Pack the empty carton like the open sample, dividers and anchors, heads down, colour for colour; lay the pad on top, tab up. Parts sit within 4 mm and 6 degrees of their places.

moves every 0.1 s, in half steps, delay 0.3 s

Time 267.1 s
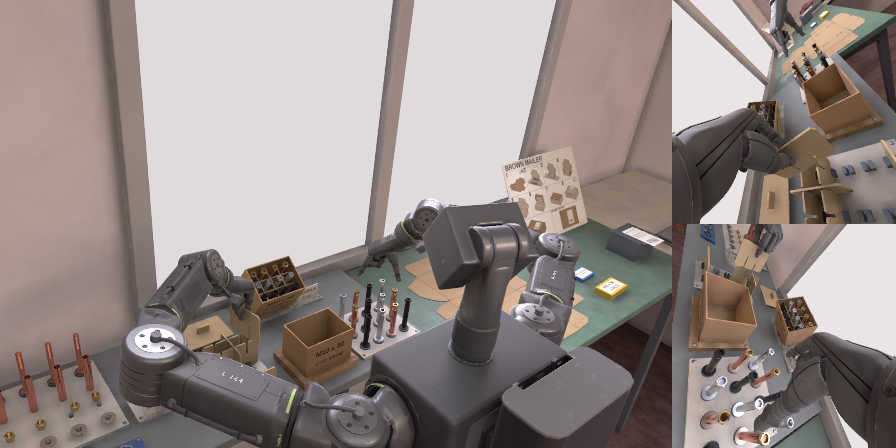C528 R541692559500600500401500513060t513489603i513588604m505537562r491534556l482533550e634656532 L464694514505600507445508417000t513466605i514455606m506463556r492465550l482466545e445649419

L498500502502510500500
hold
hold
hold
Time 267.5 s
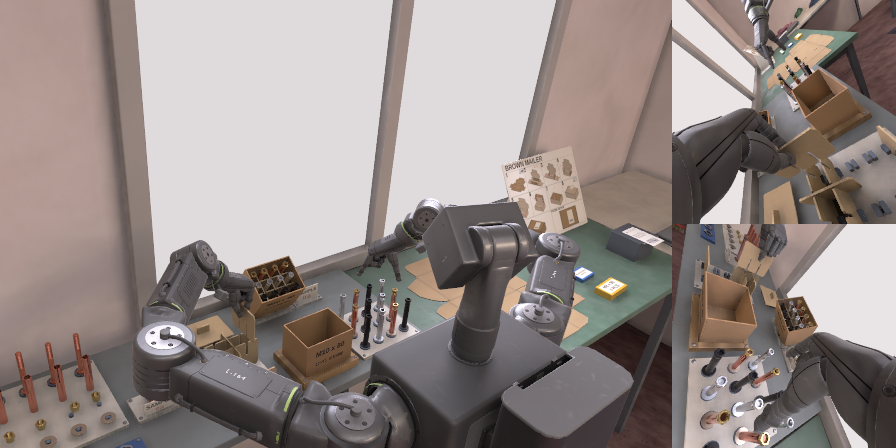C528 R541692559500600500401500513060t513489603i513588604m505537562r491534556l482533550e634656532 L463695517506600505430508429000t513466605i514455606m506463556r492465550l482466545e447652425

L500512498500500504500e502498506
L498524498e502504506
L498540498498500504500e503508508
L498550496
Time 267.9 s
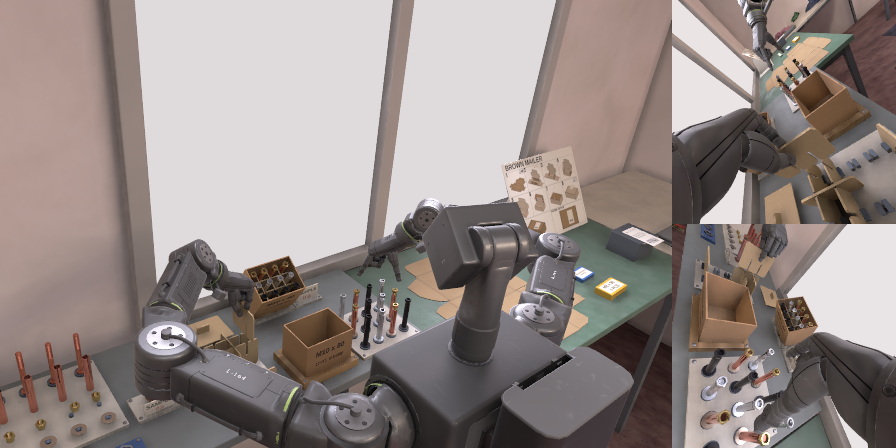C528 R541692559500600500401500513060t513489603i513588604m505537562r491534556l482533550e634656531 L463695517506600506428509431000t513466605i514455606m506463556r492465550l482466545e447653426

L500564498
L500572498
L500572496
L498552498t501493498i501505499
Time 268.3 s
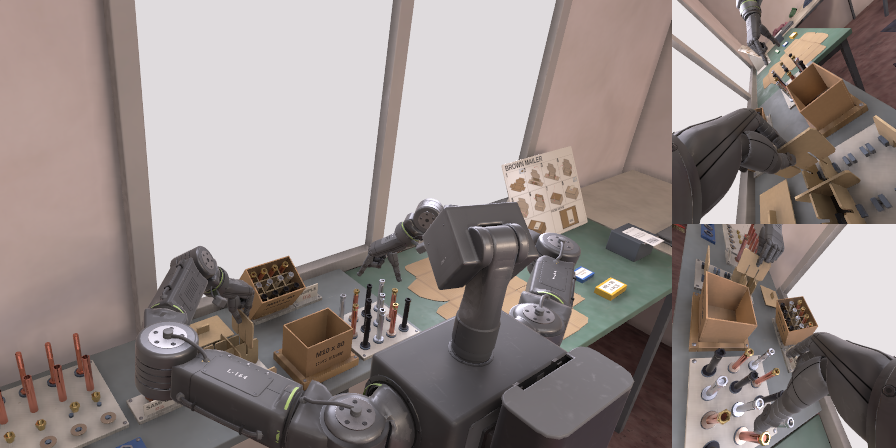C528 R541692559500600500401500513060t513489603i513588604m505537562r491534556l482533550e634656531 L462700517504600505428507431000t512466605i514455606m506463556r492465550l482466545e447654427

L498534496t500498500i500502500m500500501
Lt500501500i500500499
Lt500501500i500499500m500500501
L496510498500500500500t500502500i499497500
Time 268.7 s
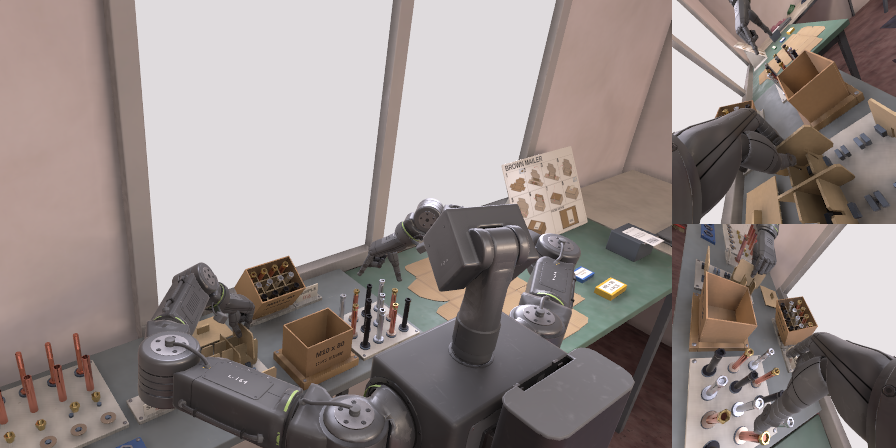C528 R541692559500600500401500513060t513489603i513588604m505537562r491534556l482533550e634657532 L463710517504600505428506431000t512467605i514455606m506463555r492465550l482466545e448659427

Lt500502500i499496500
Lt500505499i499492499m500502503r500500501l500500501
Lt501504499i499489499m500501504r500500502l500501502
Lt500502500i499493499m500502509l500502502
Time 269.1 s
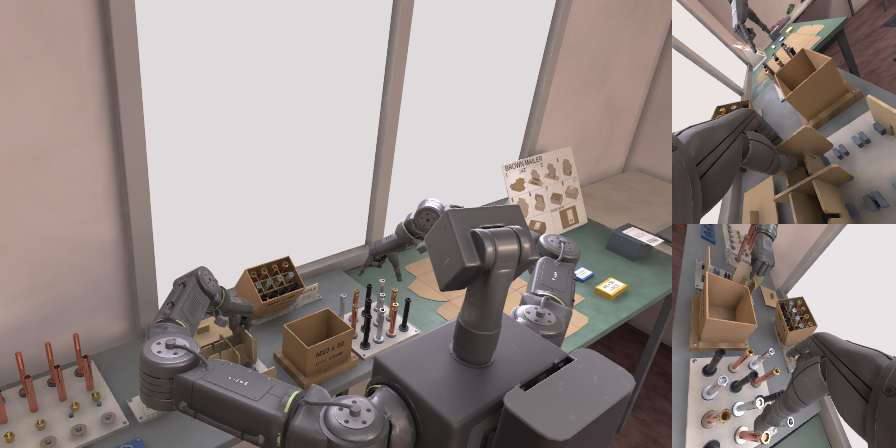C528 R542692559500600500401500513060t513489603i513588604m505537562r491534556l482533550e634657532 L463711517504600505428507431000t512470605i514456606m506462553r492465550l482466545e448660427

Li500497500m499501508r500500502l501501502
Lm499501512l501501502
Lt500499499i500501500m499500512r499500502
Li500501500m500499512l500500501
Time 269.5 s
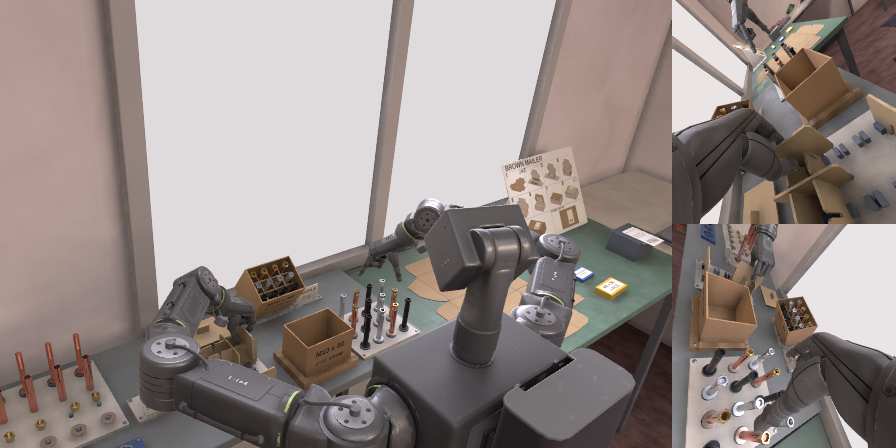C528 R541692559500600500401500513060t513489603i513588604m505537562r491534556l482533550e634657532 L463711517504600506428507431006t512474605i513447605m506462553r492465552l482467547e448660427

Lm500498512r500500502
Ll500499501
Lm499498511
Lm499497511r500501501
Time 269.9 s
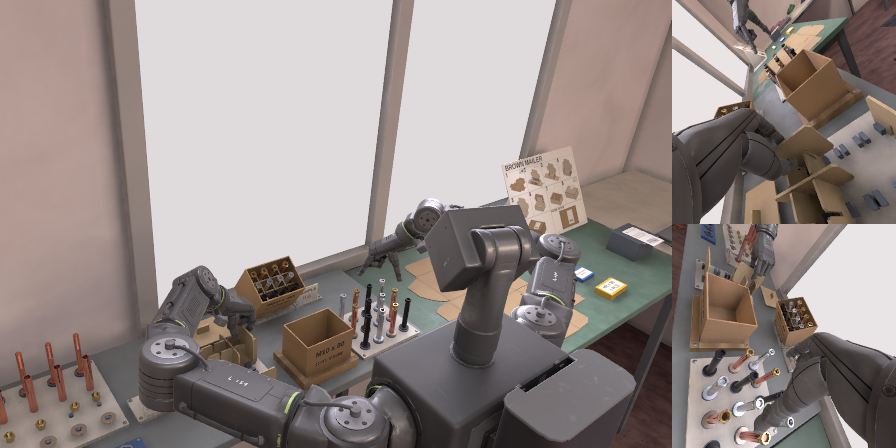C528 R541692559500600500401500513060t513489603i513588604m505537562r491534556l482533550e633657532 L463710517504600506428507431004t512473604i513447605m505465559r491465554l483468549e447659427

L500512498
L502500496498500498500
L504494496m499496511
L504492496498500496500
Lt500496500i500504500m500498500
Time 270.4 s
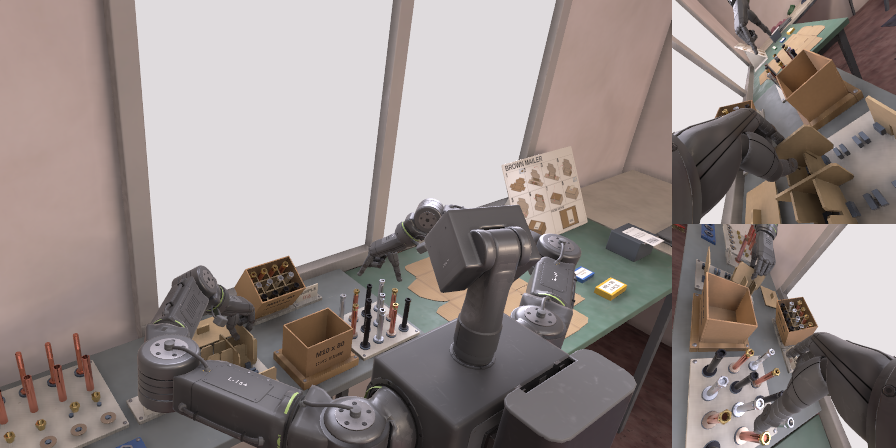C528 R541692559500600500401500513060t513489603i513588604m505537562r491534556l482533550e633657532 L463710516504600507428507431003t512472604i513448605m505465561r492466556l482467550e447659427

L504498498m501499497
Li500505500m501500496
Lt500497500i500499500
Lt501497500
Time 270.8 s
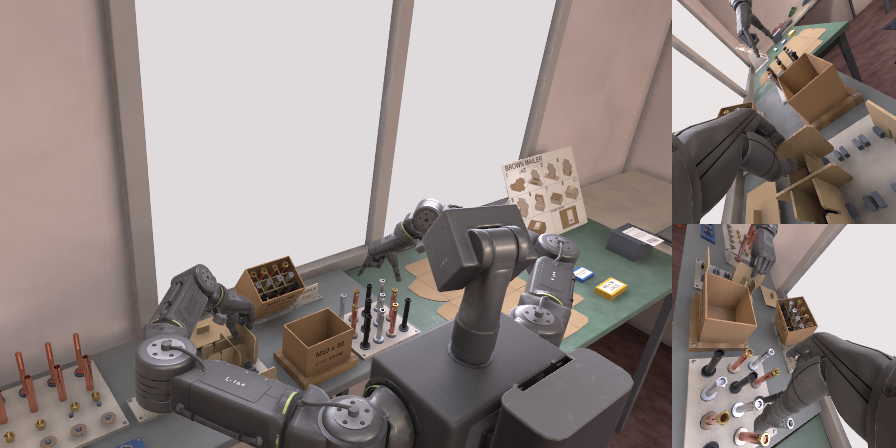C528 R541692559500600500401500513060t513489603i513588604m505537562r491534556l482533550e634657532 L463709516506600506428508431003t512472604i513449605m504463567r492466556l482467550e447659426

Lt500497500
Lt500496500
hold
Lt501497499i501505499m500500499r500500499
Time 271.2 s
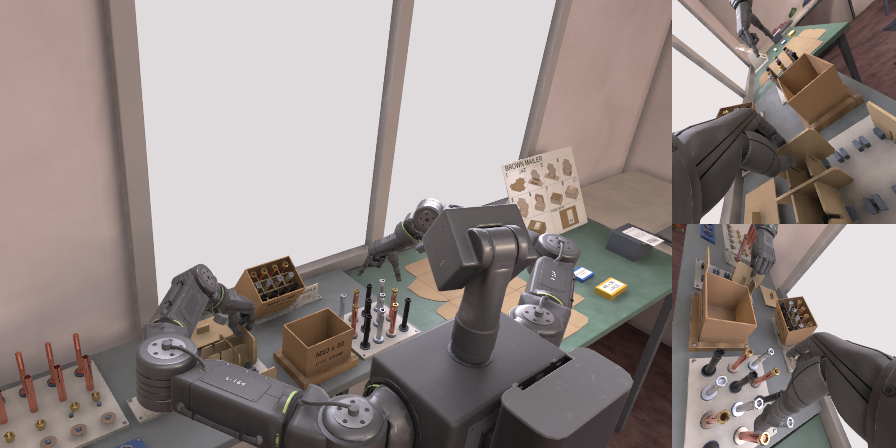C528 R541692559500600500401500513060t513489603i513588604m505537562r491534556l482533550e634657532 L463709516506600506428508431000t512468604i513450605m505463563r492466556l482467550e447659426

Lt501496498i501508498m500500497r500500497l500500498
L500498498
L500496500t500496498m500500497l500500498
L498494502t500495498i500504499m500500497r500500498l500500498
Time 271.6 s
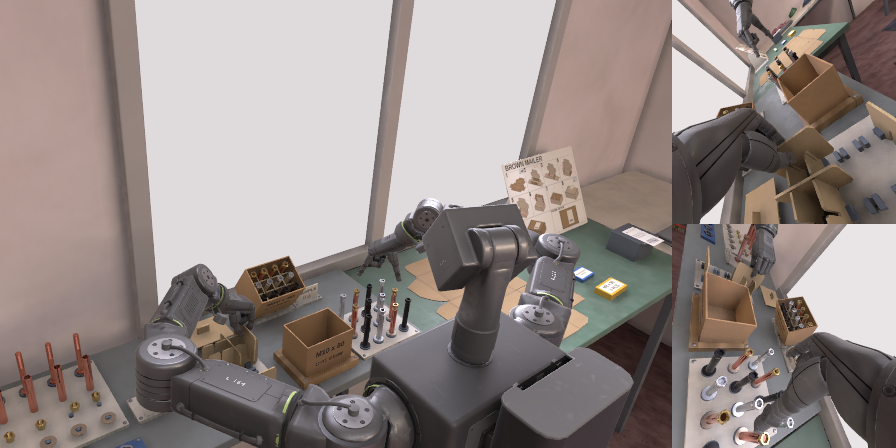C528 R541692559500600500401500513060t513489603i513588604m505537562r491534556l482533550e634657532 L463709516506600506428508431000t513464604i513450605m505463563r492466556l482467550e447659426

L496496502r500500498
L496498502m500500497r500500498l500499498
hold
hold
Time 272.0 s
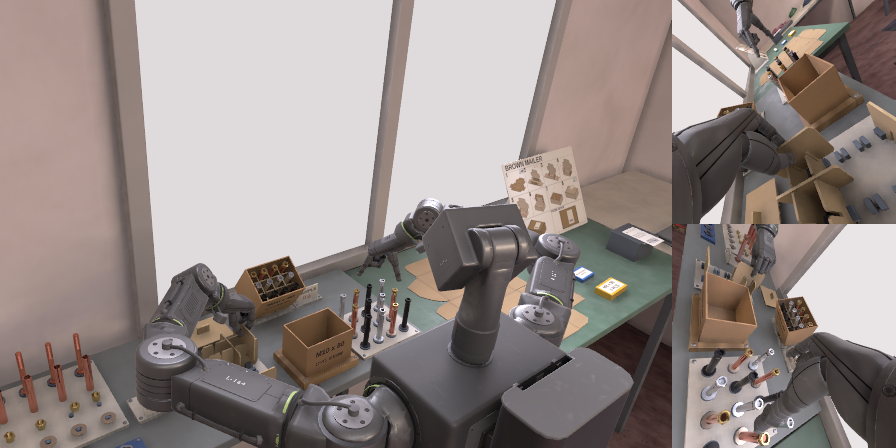C528 R541692559500600500401500513060t513489603i513588604m505537562r491534556l482533550e634657532 L463709517506600506428508431000t513465604i513453605m505463559r492466553l482467547e447659426

L500498498r500499499
hold
hold
L500506496
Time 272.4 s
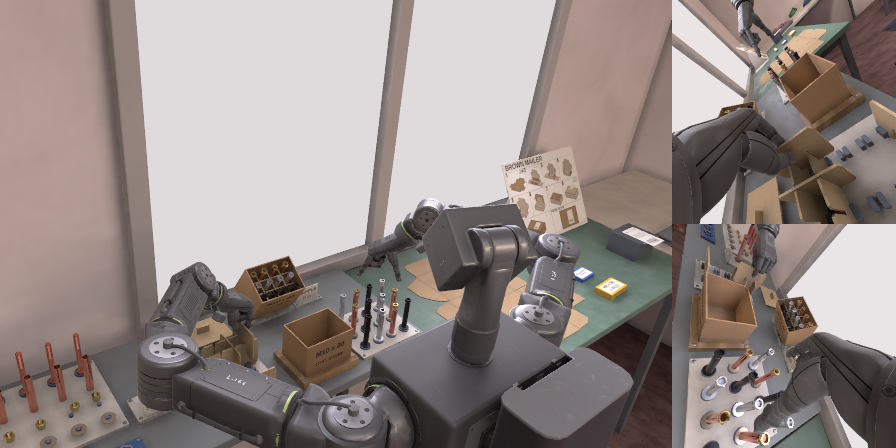C528 R541692559500600500401500513060t513489603i513588604m505537562r491534556l482533550e634657532 L462708517506600506428508431000t513465604i513453605m506463556r492466551l482466545e447659427

L500514496
L500520496e502506504
Re496494502 L500522498
L500522500
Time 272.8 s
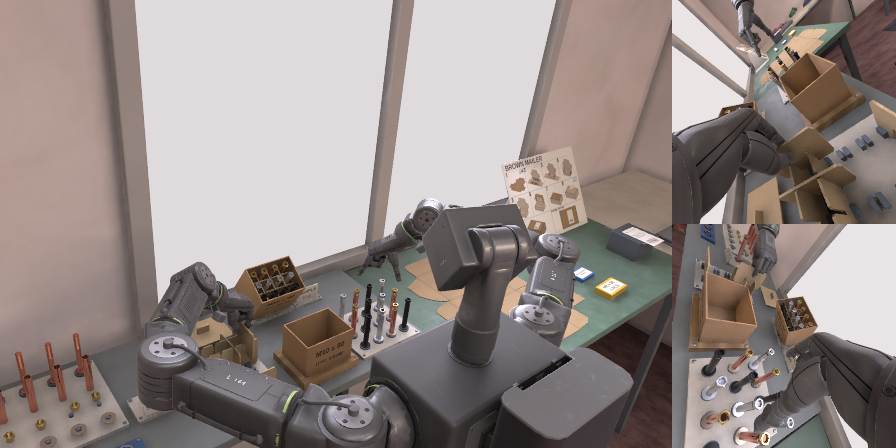C528 R541692559500600500401500513060t513489603i513588604m505537562r491534556l482533550e634657532 L462709517506600506428508431000t513465604i513453605m506463556r492465550l482466545e447659427

L500520500t501497499i501503499
L502514498t500499500i500501500
Lt500501500i500499500
Lt500501500i500498500
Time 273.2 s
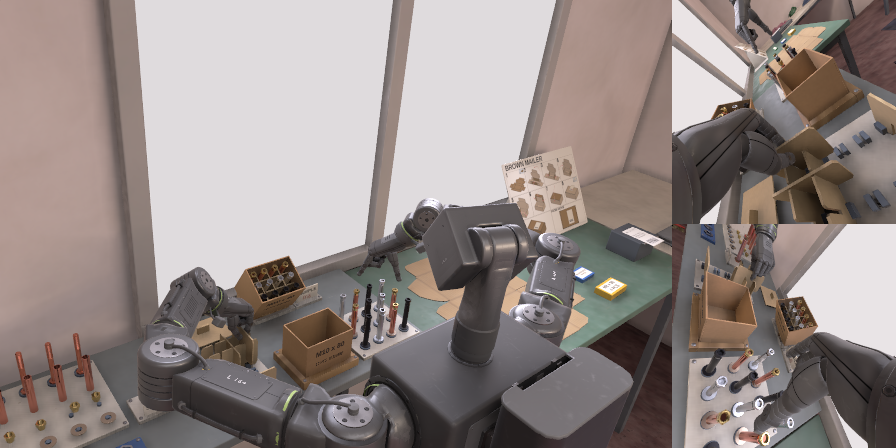C528 R541692559500600500401500513060t513489603i513588604m505537562r491534556l482533550e634656532 L462712517506600506428508431000t513465604i513453605m506463556r492465550l482466545e448660427

Lt500502500i500498500
Lt500502500i499497500
Lt500502500
Lt500503500m500500502r500500502l500500501
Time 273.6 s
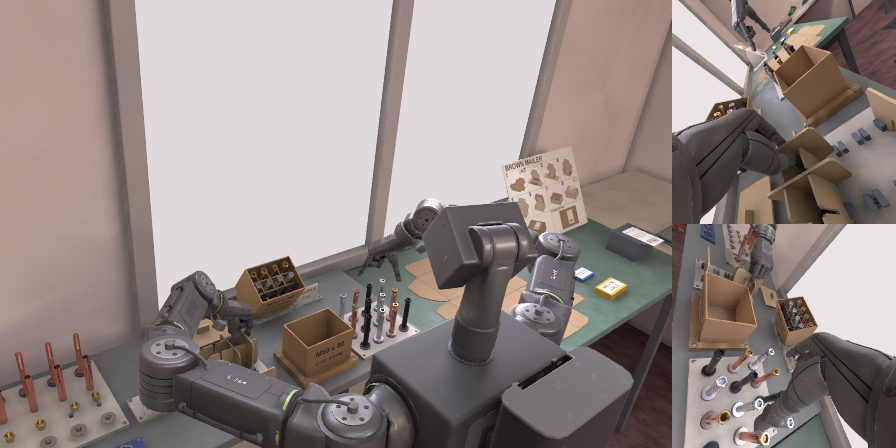C528 R541692559500600500401500513060t513489603i513588604m505537562r491534556l482533550e634656531 L462714517506600506428508431000t512466604i514452605m506463556r492465550l482466545e448661428

Lt500504500i500499500m500500504r500501504l500501503
Lm500500504
Lt500503500m500500504l501501502
Lm500500502r500500502l500500501
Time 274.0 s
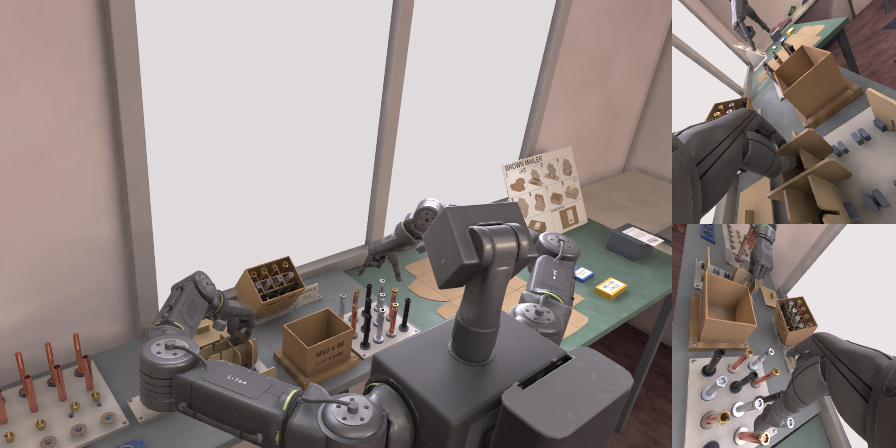C528 R541692559500600500401500513060t513489603i513588604m505537562r491534556l482533550e634656531 L463714517506600506428508431000t512469604i513449605m506463556r492466550l482466545e448661428

Lm500500502l500500501
Ll500500501
hold
hold
L500484498l500500501
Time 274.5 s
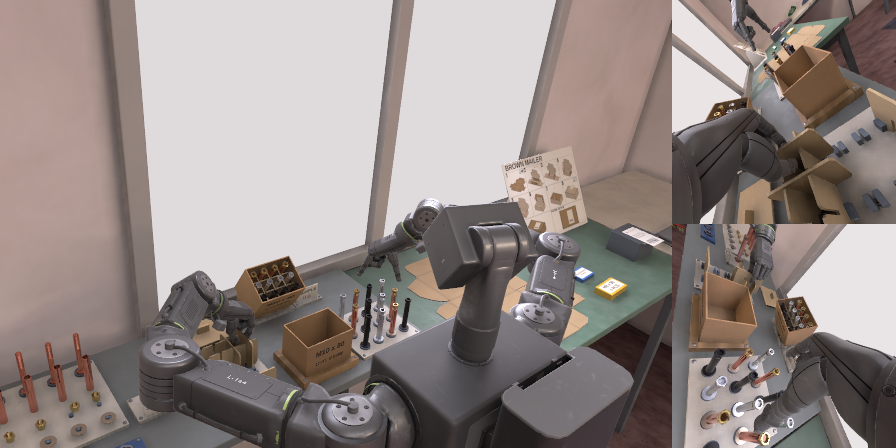C528 R541692559500600500401500513060t513489603i513588604m505537562r491534556l482533550e634656531 L463714517506600506428508431004t512473604i513448605m506463562r492466555l482467549e448661428

L500468498
L500452496500498500500
L502450492500492500500
L505458486500478500500
L507470478500464500500
L510484473500456500500
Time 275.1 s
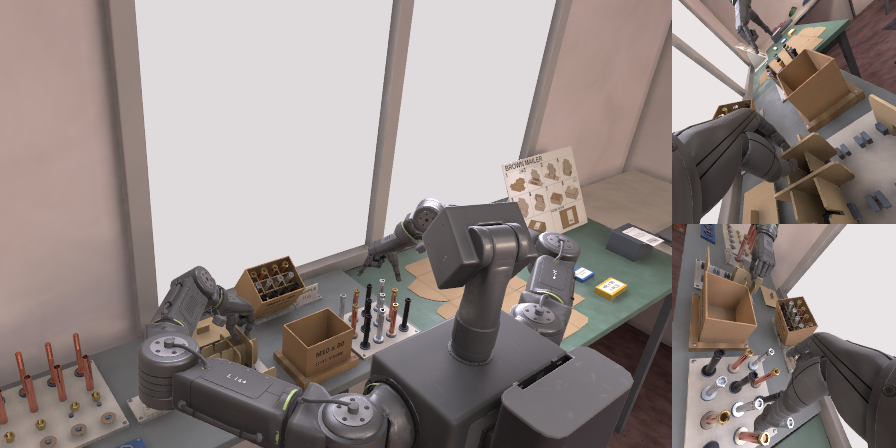C528 R541692559500600500401500513060t513489603i513588604m505537562r491534556l482533550e634656531 L462710517506600506428508431004t512473604i513448605m506463562r492466555l482467550e448659427

L512492471500454500500
L512496471500452500500e491460457
L512496473500452500500e496450466
L512496473500452498500e500448472
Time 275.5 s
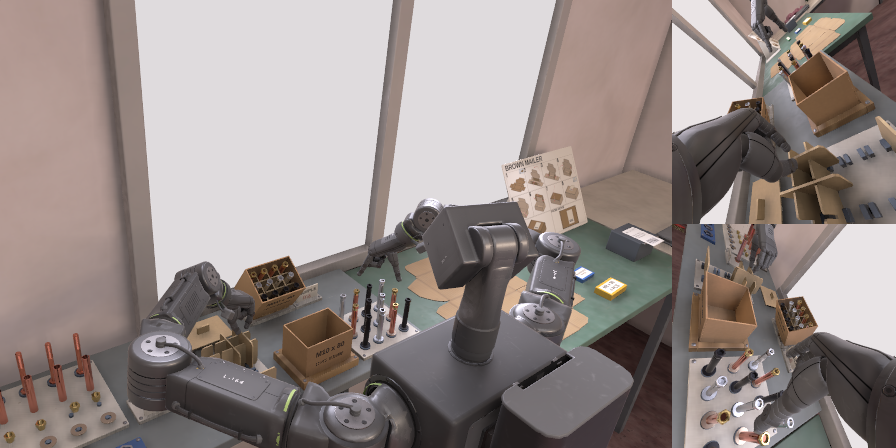C528 R541692559500600500401500513060t513489603i513588604m505537562r491534556l482533550e634656531 L463704515504600506441508420004t512473604i513448605m506463562r492466555l482467550e445654421

L514496473500452498500e503446478
L514496473500452498500e505450480
L514496471500452500500e507454486
L514498471500452500500e505470488
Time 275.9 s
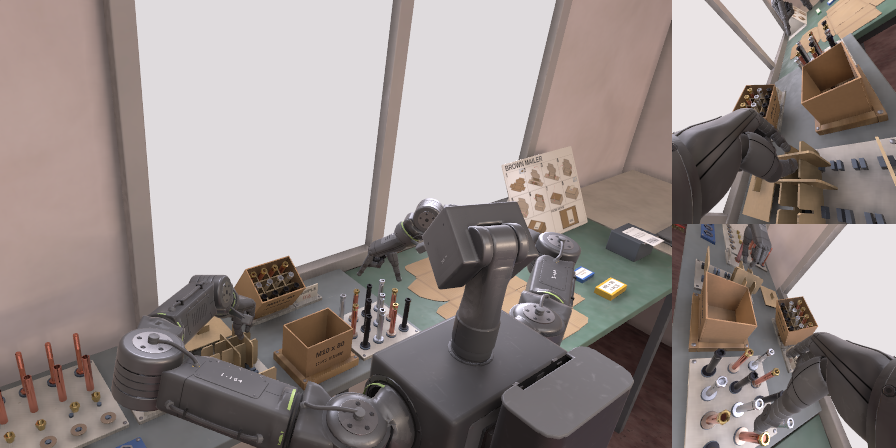C528 R541692559500600500401500513060t513489603i513588604m505537562r491534556l482533550e634656531 L465704511502600507465508407004t512473604i513448605m506463562r492466555l482467550e444646414

L512498473500452500500e503480490
L512498475500452500500e500494494
L512496475500450500500e500498498
L512496475502450500500e500502502
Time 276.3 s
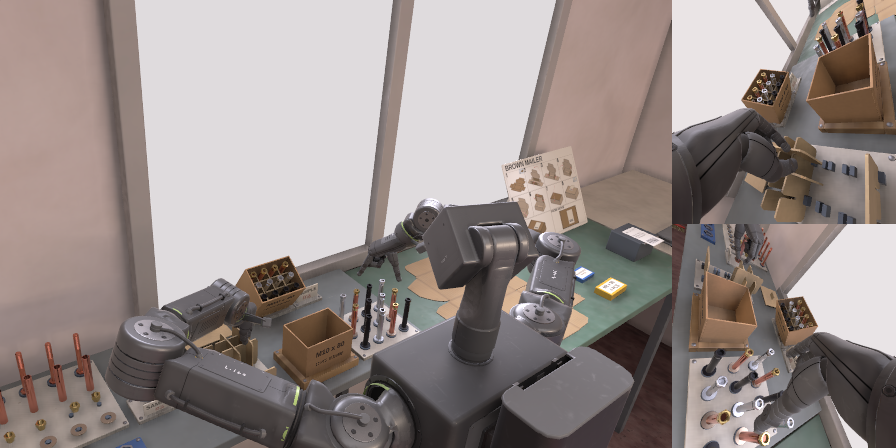C528 R541692559500600500401500513060t513489603i513588604m505537562r491534556l482533550e634656532 L467704506500600508492508401004t512473604i513448605m506463562r492466555l482467550e445639411

L512498473502450500500
L512500471500452500500
L514500469500452500500
L516502467500452500500
